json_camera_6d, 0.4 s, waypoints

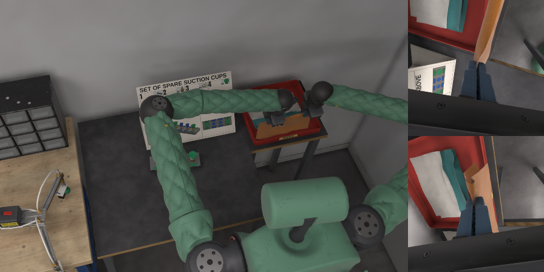R 437 -97 1967, -11 35 93, 24 92 -31, 2. L 277 -65 1939, -11 35 93, 24 92 -31, 2. Base. Camera 2602, 4 -57 -82
{"right": {"position": [0.437, -0.097, 1.967], "rotation": [0.964, -0.194, 0.181, 0.244, 0.917, -0.315], "gripper": 0.002}, "left": {"position": [0.277, -0.065, 1.939], "rotation": [0.964, -0.189, 0.186, 0.241, 0.918, -0.315], "gripper": 0.002}, "base": [0.000, 0.000, 0.000]}

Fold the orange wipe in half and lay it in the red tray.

{"right": {"position": [0.448, -0.151, 2.020], "rotation": [0.964, -0.196, 0.180, 0.235, 0.944, -0.233], "gripper": 0.002}, "left": {"position": [0.287, -0.118, 1.993], "rotation": [0.964, -0.194, 0.183, 0.234, 0.944, -0.234], "gripper": 0.002}, "base": [0.000, 0.000, -0.001]}
